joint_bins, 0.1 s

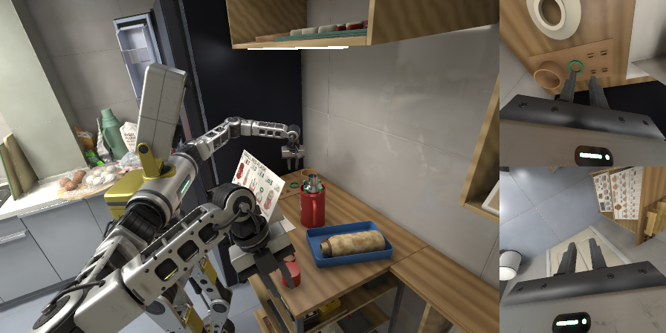R joints 130 70 -105 113 95 -93 111, 425 -331 1183, 34 -6 -94, 89 35 30, 25. L joints 104 65 -114 73 -92 84 -79, 467 516 998, -4 20 -98, -100 -7 3, 25. Torso joints 467. Base. Camera 455 -671 1630, -16 88 -46, 99 12 -12

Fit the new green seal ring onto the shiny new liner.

128 128 128 128 128 128 128 57 118 125 127 114 130 121 134 57 128 128 128 128
